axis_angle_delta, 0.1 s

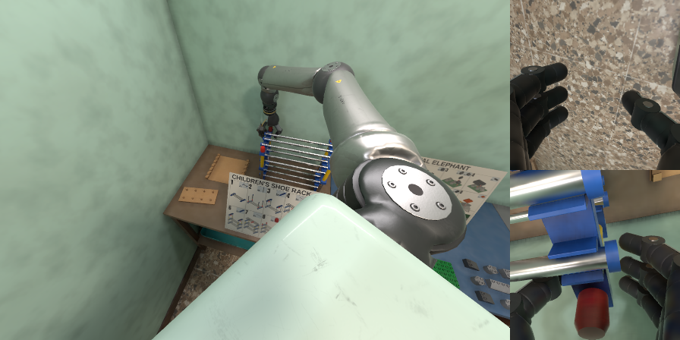R 588 -579 1024, 3 -13 -99, 90 43 -3, 44, tips 0 -32 145, 23 30 147, 0 30 146, -23 30 147. L -193 315 524, -32 25 -91, 50 -77 -39, 50, tips 0 34 145, 23 -33 147, 0 -33 147, -23 -33 147. Base. Head -41 52. Camera 109 -52 1615, 46 -41 -79, -66 -75 0

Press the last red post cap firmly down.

right position: 0.0 0.0 -2.2; rotation: 0.97 -0.12 0.21 4.3; gripper: 4.4; thumb: 0.0 0.0 0.0; index: 0.0 0.0 0.0; middle: 0.0 -0.1 0.0; ring: 0.0 0.0 0.0
left position: 0.0 0.0 0.0; rotation: -0.98 -0.21 -0.02 0.1; gripper: 5.0; thumb: 0.0 0.0 0.0; index: 0.0 0.0 0.0; middle: 0.0 0.0 0.0; ring: 0.0 0.0 0.0
base: 0.0 0.0 0.0
head: 0.1 0.0
